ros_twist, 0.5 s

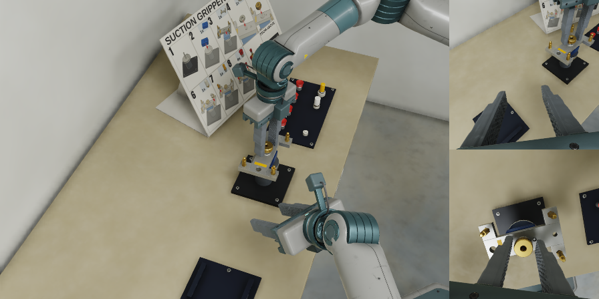R 672 0 998, 0 0 -100, -39 -92 0, 38. L 581 264 1093, 60 -42 -68, -57 -82 0, 58. Base. Camera 428 942 2062, 23 -63 -75, -94 -35 1

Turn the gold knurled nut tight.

right_twist: {linear: {x: -0.001, y: 0.003, z: 0.000}, angular: {x: -0.01, y: 0.01, z: 2.06}}
right_gripper: {position: 0.037}
left_twist: {linear: {x: 0.000, y: 0.000, z: 0.000}, angular: {x: 0.00, y: 0.00, z: 0.00}}
left_gripper: {position: 0.058}
cmd_vel: {linear: {x: 0.000, y: 0.000}, angular: {z: 0.000}}
